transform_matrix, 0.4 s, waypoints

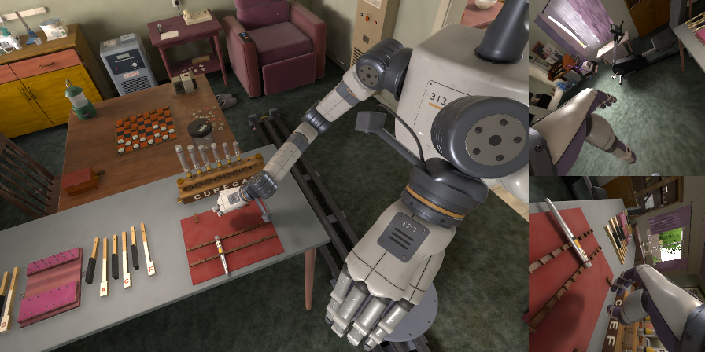R 462 -507 902, -7 -53 -84, 95 -30 12, 25, tips 15 27 124, 24 67 125, 6 67 125, -10 40 66, -22 39 59. L 572 88 1417, 0 0 -100, -100 0 0, 96, tips 15 12 123, 21 -106 124, 4 -106 125, -13 -107 122, -28 -104 102. Base. Camera 748 147 1816, -40 -55 -74, -74 67 -10
right matrix: 0.317 0.946 -0.066 0.462 0.791 -0.302 -0.532 -0.507 -0.523 0.116 -0.844 0.902; gripper: 0.025; thumb: 0.015 0.027 0.124; index: 0.024 0.067 0.125; middle: 0.006 0.067 0.125; ring: -0.010 0.040 0.066; little: -0.022 0.039 0.059
left matrix: 0.000 -1.000 0.000 0.572 -1.000 0.000 0.000 0.088 0.000 0.000 -1.000 1.417; gripper: 0.096; thumb: 0.015 0.012 0.123; index: 0.021 -0.106 0.124; middle: 0.004 -0.106 0.125; ring: -0.013 -0.107 0.122; little: -0.028 -0.104 0.102
base: 0.000 0.000 0.000

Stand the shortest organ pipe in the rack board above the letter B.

right matrix: 0.390 0.917 0.079 0.548 0.920 -0.385 -0.077 -0.453 -0.040 0.103 -0.994 0.872; middle: 0.006 0.066 0.125
left matrix: -0.001 -1.000 0.000 0.572 -1.000 0.001 -0.001 0.088 0.001 0.000 -1.000 1.416
